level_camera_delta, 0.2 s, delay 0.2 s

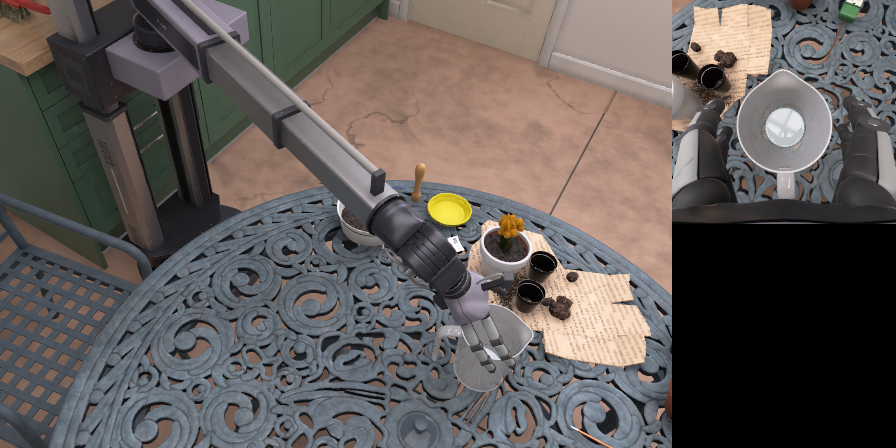R 308 926 578, 61 79 -5, -8 0 -100, 126, tips 18 -74 147, 18 74 147, -18 74 146, -18 -74 146. Camera 1803, 1 75 66, 100 -2 0

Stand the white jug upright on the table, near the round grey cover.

R499453500500500501500t500499499i500501500m500500500r500500500
